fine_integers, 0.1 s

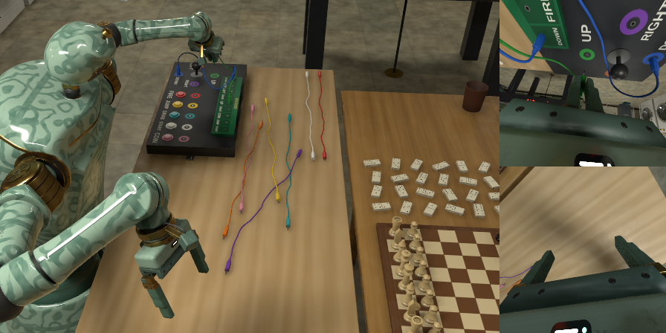R 488 -443 993, 32 -13 -94, -38 -92 -1, 110. L 381 711 872, 14 57 -81, -97 23 -1, 10. Base. Camera 664 -1176 1840, -6 79 -60, 100 9 1
48817,-44330,99309,29753,-5960,5340,11000,38066,71142,87215,-16163,20353,5124,1036,0,0,0

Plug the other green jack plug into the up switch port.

48862,-44364,99268,29752,-5958,5326,11000,37935,71290,84659,-16135,20322,5105,34,15,-17,2
